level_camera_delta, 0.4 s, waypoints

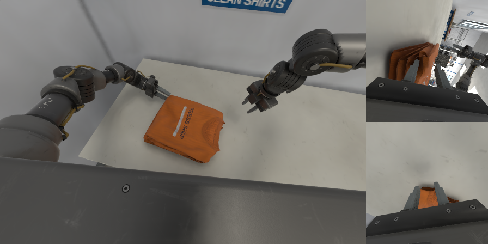R 293 470 352, -8 98 19, 37 21 -90, 36. L -88 551 484, 88 31 -35, 29 -95 -11, 40. Base. Head 5 60. Camera 642, 0 87 50, 100 0 0

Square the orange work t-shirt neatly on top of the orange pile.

R500500500 L477496505500500500501 B500500500 E500500
